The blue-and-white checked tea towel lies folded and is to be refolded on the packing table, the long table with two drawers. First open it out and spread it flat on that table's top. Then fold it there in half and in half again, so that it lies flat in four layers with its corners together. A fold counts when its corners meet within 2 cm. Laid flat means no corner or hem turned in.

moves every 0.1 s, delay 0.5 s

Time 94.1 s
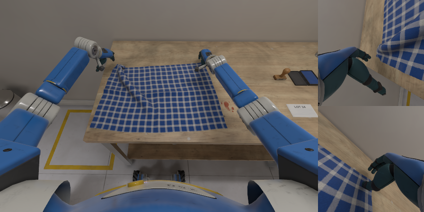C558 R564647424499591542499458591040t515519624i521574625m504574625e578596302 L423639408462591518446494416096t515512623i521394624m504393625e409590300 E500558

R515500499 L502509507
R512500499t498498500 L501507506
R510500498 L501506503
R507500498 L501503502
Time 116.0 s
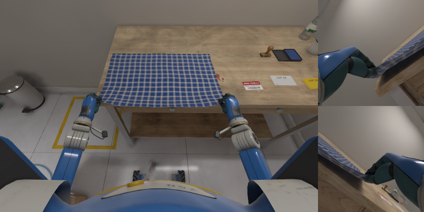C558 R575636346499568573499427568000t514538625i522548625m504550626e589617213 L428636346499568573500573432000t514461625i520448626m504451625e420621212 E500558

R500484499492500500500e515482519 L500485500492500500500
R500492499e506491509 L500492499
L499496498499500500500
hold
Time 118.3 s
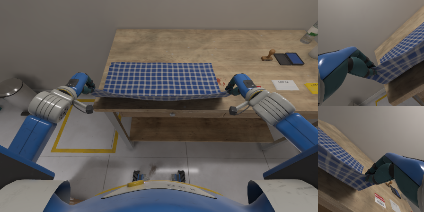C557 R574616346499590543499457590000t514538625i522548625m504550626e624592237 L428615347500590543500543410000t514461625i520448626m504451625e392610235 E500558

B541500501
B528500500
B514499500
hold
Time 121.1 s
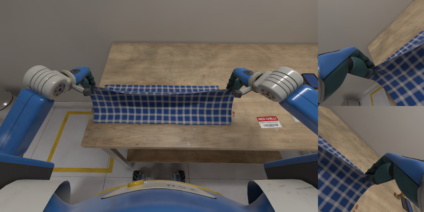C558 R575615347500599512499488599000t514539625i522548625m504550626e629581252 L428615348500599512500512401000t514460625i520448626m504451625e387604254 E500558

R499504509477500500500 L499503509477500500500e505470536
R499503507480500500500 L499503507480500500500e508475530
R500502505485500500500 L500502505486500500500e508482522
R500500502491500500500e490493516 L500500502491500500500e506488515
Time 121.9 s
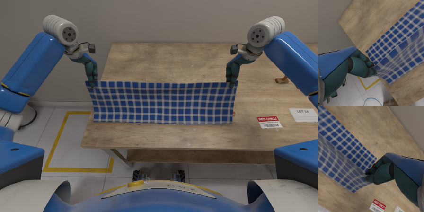C558 R576615351500582443500557582000t514539625i522548625m504550626e616575286 L429615352500582443500443418000t514460625i521448626m504451625e390583289 E500558

hold
R500499500
hold
L499499498
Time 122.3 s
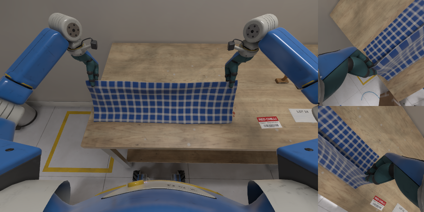C558 R576616352500577436500564577000t514539625i522548625m504550626e614574290 L429616352500577436500436423000t514460625i521448626m504451625e392580292 E500558

hold
hold
L500499499
hold
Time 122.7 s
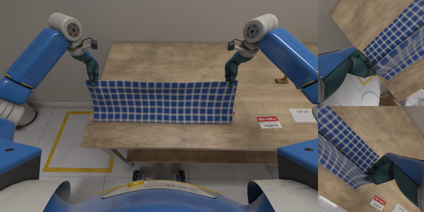C558 R576616352500577436500564577000t514539625i522548625m504550626e614574290 L429616353500577436500436423000t514460625i521448626m504451625e392580292 E500558

hold
R500502503 L500502503e502497504
R500506508 L501507508e503494507
R500514517 L501514517e507492512
R500521524 L501520524
R501527528 L501526529
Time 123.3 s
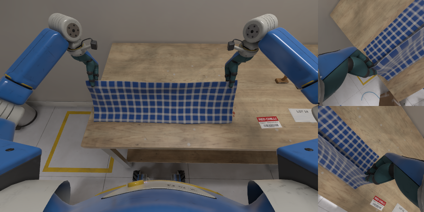C558 R576616352500577436500564577000t514539625i522548625m504550626e614574290 L429616353500577436500436423000t514460625i521448626m504451625e392580292 E500558

R501531529 L501532530
R500533527 L501534527
R500533522 L500533522
R500532517 L500531517
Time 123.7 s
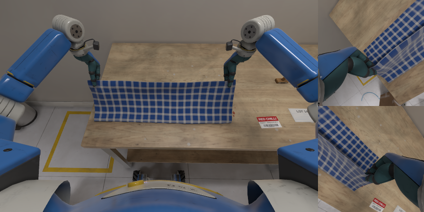C558 R576619356500577436500564577000t514539625i522548625m504550626e612575293 L429619356500577436500436423000t514460625i521448626m504451625e393578295 E500558

R500528514 L500527514
R500522511 L500523510
R500516507 L500517508
R499510504 L500511504
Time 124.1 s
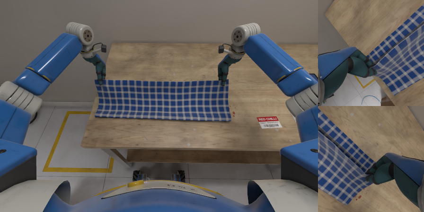C558 R576631367500576435500565576000t514539625i522548625m504550626e602577300 L429631368500576435500435424000t514460625i521448626m504451625e402579302 E500558

R500506501 L500505501
L500501500
R500499499 L500499499
hold
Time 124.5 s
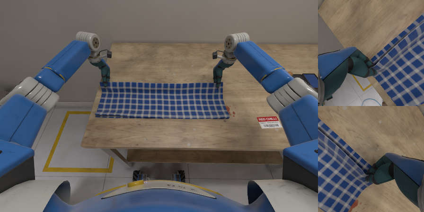C558 R577644374500576435500565576000t514539625i522548625m504550626e593579305 L429643375500576435500435424000t514460625i521448626m504451625e411580306 E500558

hold
hold
hold
R500498498
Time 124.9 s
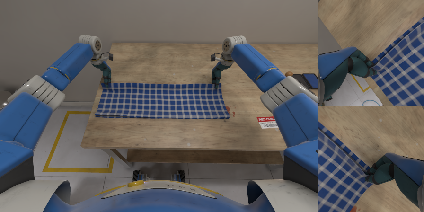C558 R577647375500577436500564577000t514539625i522548625m504550626e590580307 L429647376500577436500436423000t514460625i521448626m504451625e415581308 E500558

R500497497 L500497497
hold
hold
hold
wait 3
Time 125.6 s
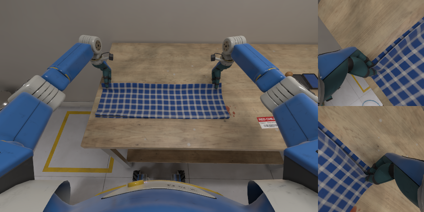C558 R576647375500577436500564577000t514539625i522548625m504550626e590580307 L429647376500577436500436423000t514460625i521448626m504451625e414581308 E500558

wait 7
Rt502515495i498491496 Lt502485495i500512496m501504498
Rt502509497i498497499m500499499 Lt502491497i500506498m501499499
Rt501499498i499509501m500507499 Lt501502499i500494501m500492500
Rt501493499i500513501m500512499 Lt500508499i499493499m500488500
Rt502492500i500515501m500511500 Lt501509499i500490499m500488500
Ri500512500 Lt500508500i500492499m500493500
Ri499505499m500502500 Lt500503500i500495500
Rt500499500 Li500499500
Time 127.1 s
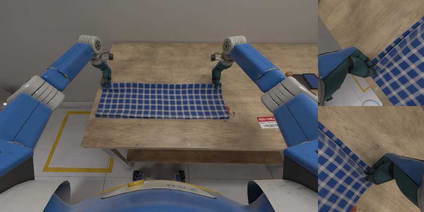C558 R576647375500577436500564577000t514539625i522549625m504551626e590580307 L429647376500577436500436423000t515460625i522448626m504449625e414581308 E500558

Ri500498499
hold
hold
R499497500501500501500 L500497501501500500500
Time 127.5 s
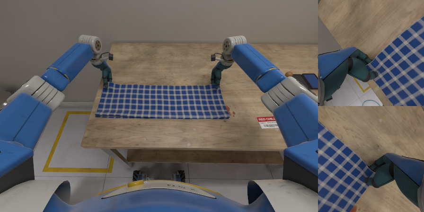C558 R576647375500577436500564577017t515531624i521564626m504563625e590580307 L429647376500577436500436423016t515469624i521438625m504437625e414581308 E500558

R499496502502500501500 L500496503502500500500
R500494506504500500500 L500494506504500500500
R500492510506500500500 L500492509506500500500
R500488512508500500500 L500488512508500500500
R500484512511500500500 L500484512511500500500
R500480509513500500500 L500480510513500500500
R500476507515500500500 L499476507515500500500
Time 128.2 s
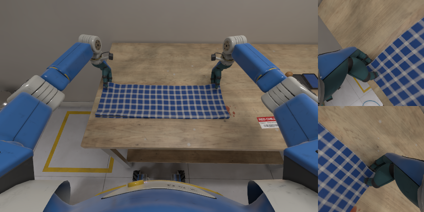C558 R576646376500578437500563578016t515531624i521562625m504562625e590580306 L429647377500578437500437422016t515469624i521438625m504437625e414580308 E500558

R500474504515500500500 L500475504515500499500
R500477502513500500500 L500477502513500499500
R500483501510500500500 L500483501510500500500
R499488501507500500500e509496495 L500489500507500500500
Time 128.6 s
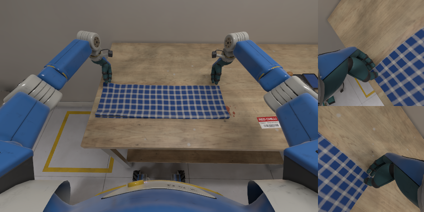C558 R576643381500584446500554584016t515531624i521562625m504562625e592579306 L429643382500584446500446416016t515469624i521438625m504437625e412580307 E500558

R500494500 L500494500
hold
hold
hold
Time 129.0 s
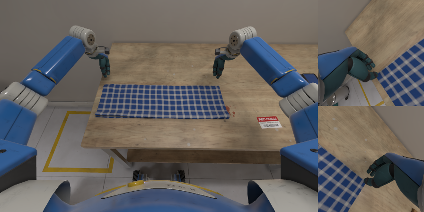C558 R576634385500593463500537593016t515531624i521562625m504562625e601579300 L429634386500593463500463407016t515469624i521438625m504437625e403581302 E500558

hold
R499501490504500500500t500494500i500506500m500506500 L501501490504500500500t500506500i500494500m500494500
R498504480508500500500t500490500i500510500m500510500 L502504480508500500500t500510500i500490500m500491500
R498508467513500500500 L504507467513500500500
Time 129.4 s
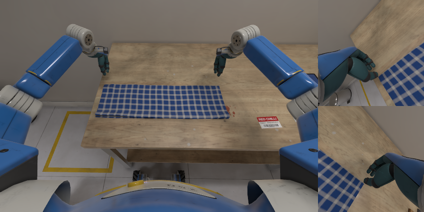C558 R576631385500595469500531595016t515531624i521562625m504562625e604578298 L429632387500595469500469405016t515469624i521438625m504437625e400581299 E500558

R497508459517500500500 L505508458517500500500m500495500
R497510455518500500500 L506510454518500500500
R496511455518500500500 L507511454518500500500
R496513456518500500500 L507513456518500499500
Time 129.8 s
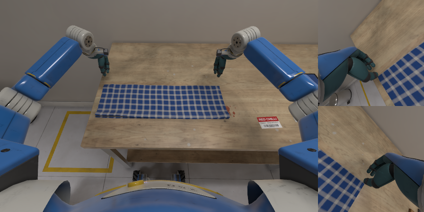C558 R576632383500596472500528596022t515528624i521565625m504565625e605579296 L430633384500596472500472404021t515471624i521435625m504434625e399582297 E500558

R496513460517500501500 L506513460517500499500
R497513471512499501500 L505513471512500500500
R498514482507499500500 L503514482507500500500
R499515494503500500500 L501515493503500500500
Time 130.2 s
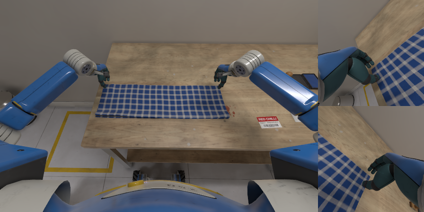C558 R575637369501600495500505600036t515521624i521572625m504572625e618584278 L432637370499600495500495400035t515478624i521428625m504428625e388589280 E500558

R500516499 L500516499
R500513501 L500513501
R500509499 L500509499
hold
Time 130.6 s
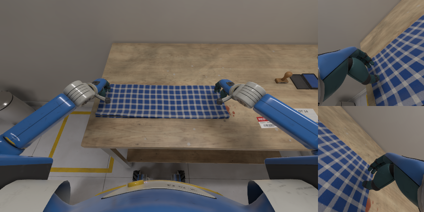C558 R574642356500599516499484599036t515521624i521572625m504572625e623589258 L434642357500599516500516401036t515478624i521428625m504427625e382596260 E500558

R500500498 L500500498
hold
hold
hold
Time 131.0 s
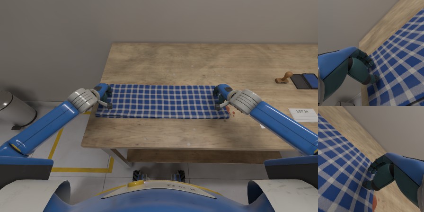C558 R574648355500599517500483599036t515521624i521572625m504572625e622593254 L434648356500599517501517401036t515478624i521428625m504427625e384599256 E500558

hold
hold
R500499500
hold
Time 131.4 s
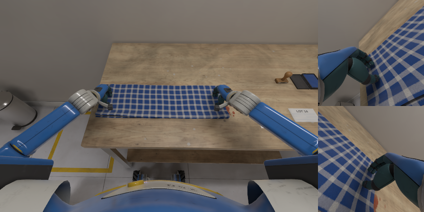C558 R574649355500598517500483598036t515521624i521572625m504572625e621593254 L434649356500598517500517402036t515478624i521428625m504427625e384600256 E500558

R500500500t499500500
hold
Lt501501501
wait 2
R499499498 L498499498
R497499496 L497500496
R494499492t500499501 L493500492
R490499488 L490499488t499502500
R487499485 L486499484
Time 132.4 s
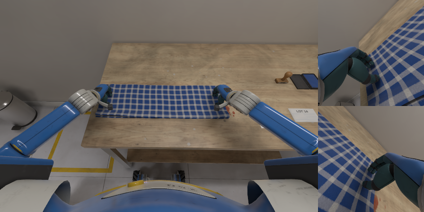C558 R574649355500599517500483599036t515521624i521572625m504572625e621593254 L434649356500599517500517401036t515478625i521428625m504427625e385600256 E500558

R485499482t501498500 L484499482t498503499
R484500481 L484500481
R483500481t501497500 L484500481
R485500483 L485499483
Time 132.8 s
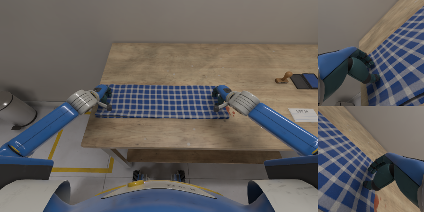C558 R572649354500599517500483599035t514522624i521572625m504572625e621594253 L433649354500599517500517401035t516477625i521428625m504427625e383599254 E500558

R487499485t501497500 L487499485
R490500488 L491499489
R494500492 L494499492
R497499496 L497499496t499501501
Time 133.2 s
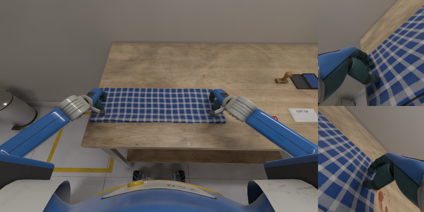C558 R567649348500599517500483599035t515522624i521572625m504572625e620596250 L427649348500599517500517401036t515479624i521428625m504427625e379596247 E500558

R499499498 L498499498
Rt501498501 Lt499500501
hold
hold
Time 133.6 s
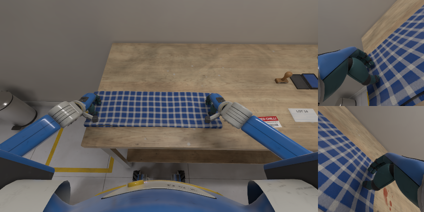C558 R562649342500598517500483598036t515521624i521572625m504572625e618599247 L422649342500598517500517402037t515479624i521428625m504427625e376592241 E500558

R499498499 L499498499
R498495500e502497503 L499495500
R498487500e504495505 L499487500
R497479500500499499500t500500499e506492508 L500479499501501500500t500500499
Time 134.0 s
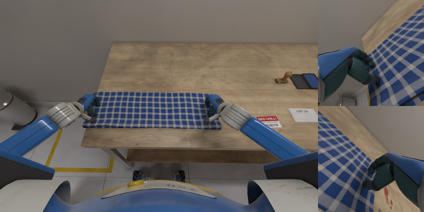C558 R561649341500599517500483599036t515521625i521572625m504572625e618599246 L421649341500599517501517401036t515479625i521428625m504427625e376591240 E500558

R492473501499495499500t499501499 L506474496501505500500
R486472504497490499500 L513473494501509500500t501499500
R477474509494483498500t499501500 L524475492502514499500t501500500
R469476512492478497500 L533477490503519499500
R465478514491475497500 L537480488503522499500e491477510
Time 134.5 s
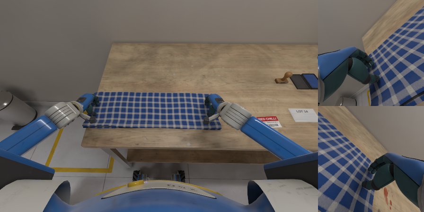C558 R561647341500599517500483599037t516520625i521572625m504572625e619598247 L421647341500599517501517401037t514479625i521428625m504427625e375590240 E500558

R463478514490474497500 L538480487503524499500
R462479513490473496500 L537482487503524498500
R460480513490473496500 L538483487503524497500
R458485512491474494500 L537487488504525496500
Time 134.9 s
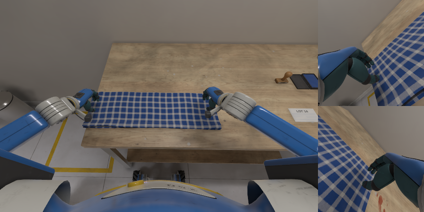C558 R555637343500599513486487598037t515521624i521572625m504572625e621593257 L426637340502598519489519402036t515479624i521428625m504427625e371582241 E500558

R456490511492475491500 L537491489504526494500
R454495509493475489500 L535495490504527492500
R454498508493476488500 L533498491504526491500
R464500505495482490500 L524499494504520493500e503474534
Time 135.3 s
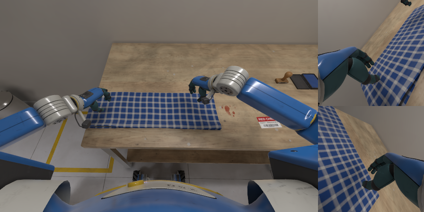C558 R540629348503600500452502588036t515521624i521572625m504572625e617586277 L441629335510597521459523412036t515479624i521428625m504427625e368574245 E500558

R476499503497488493500 L515499497503513495500e504481526
R483499501498491495500 L512499496502510497500e504496515
R485498501498492496500 L513498495502509497500e504512505
R485499501498492496500 L515499494501510497500e504526498
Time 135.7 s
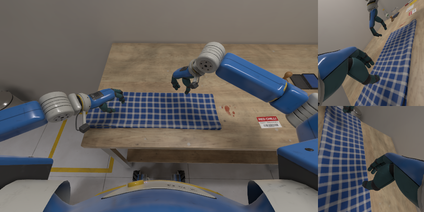C558 R523625352517598491425518564036t515521624i521572625m504572625e603582297 L457626330525595520433532433036t515479624i521428625m504427625e367566254 E500558

R479499503498489494500 L519499495502513495500
R466501505496483490500 L526499494503520493500
R457501507494479487500 L531499494504524491500
R454501507494477487500 L532499494505525491500
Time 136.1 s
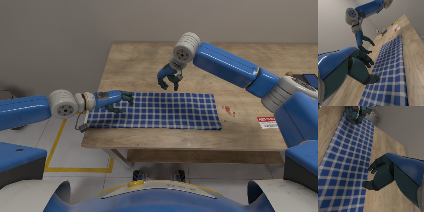C558 R512625354530595490417531546036t515521624i521572625m504572625e589579308 L465626329536592518423540451036t515479624i521428625m504427625e368558264 E500558

R461501506495480489500 L528499494505522492500
R473500503497486492500 L521499495504517495500
R486499500498491495500 L515498496502510497500
R496498499 L509498497501504499500
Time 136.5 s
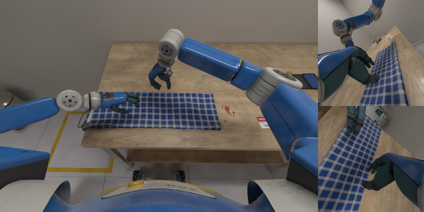C558 R503625356541591492414541530036t515521624i521572625m504572625e576576315 L473626327545589512417546467036t515479624i521428625m504427625e371573263 E500558

hold
hold
hold
L500499499
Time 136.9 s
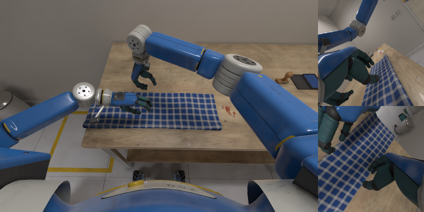C558 R488626358556583499417556503036t515521624i521572625m504572625e551570319 L485626324557582502418557496036t515479624i521428625m504427625e381588267 E500558

hold
hold
L501500499
hold
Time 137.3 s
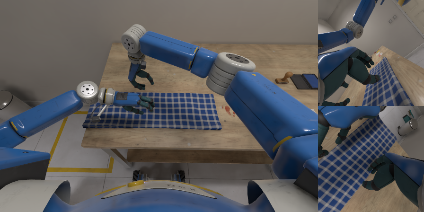C558 R486625359558582500418558499036t515521624i521572625m504572625e548569320 L486625324558582501418558500036t515479624i521428625m504427625e382590269 E500558

hold
hold
B500502500
L501498499 B500509500
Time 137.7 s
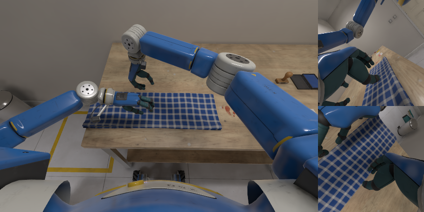C558 R486625359558582500418558500036t515521624i521572625m504572625e548569319 L486625324558582501418558500036t515479624i521428625m504427625e382590269 E500558

B500519500
B500531500
B500542499
B500551499
B500558499
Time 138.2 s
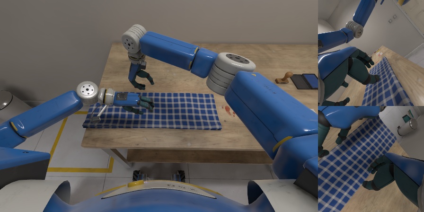C558 R486626359558582500418558500036t515521624i521572625m504572625e548569319 L486626324557582501418557499036t515479624i521428625m504427625e382590269 E500558

B500563500
B500567500
B500568499
B500569499
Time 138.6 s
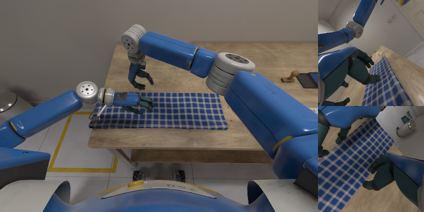C558 R484625359557582500418557500036t515521624i521572625m504572625e544569319 L484625324557582501418557500036t515479624i521428625m504427625e378590269 E500558

B500567500
B500564500
B500558500
B500551499
